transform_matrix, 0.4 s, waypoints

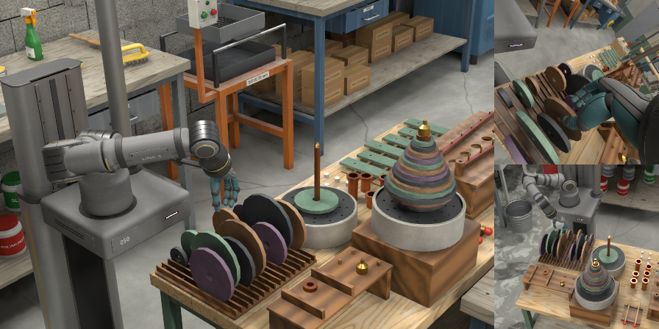R 423 67 201, 3 -16 -99, -23 96 -17, 30, tips 13 18 104, 18 61 105, 3 61 105. Base. Camera 1501 -949 1089, -62 63 -47, 73 68 -4
matrix: -0.974 -0.226 0.033 0.423 -0.228 0.960 -0.162 0.067 0.005 -0.165 -0.986 0.201; gripper: 0.030; thumb: 0.013 0.018 0.104; index: 0.018 0.061 0.105; middle: 0.003 0.061 0.105
base: 0.000 0.000 0.000

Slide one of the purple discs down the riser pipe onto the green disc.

matrix: -1.000 -0.028 -0.008 0.464 -0.029 0.999 0.041 -0.026 0.007 0.041 -0.999 0.189; gripper: 0.031; thumb: 0.013 0.017 0.105
